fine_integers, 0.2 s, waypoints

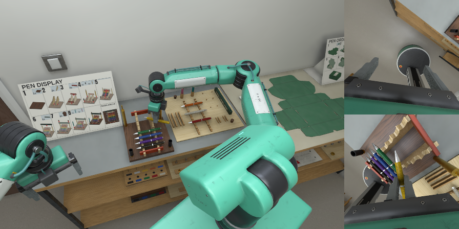R 581 -169 141, -8 11 -99, 59 -79 -14, 13. L 426 282 331, 0 0 -100, 0 -100 0, 110. Camera 45 201 915, 50 -44 -75, -63 -78 4
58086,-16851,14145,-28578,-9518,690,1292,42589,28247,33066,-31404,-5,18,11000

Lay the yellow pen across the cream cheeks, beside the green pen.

59644,-14225,13994,-26724,-13814,923,891,42595,28284,33023,-31408,-3,26,11000
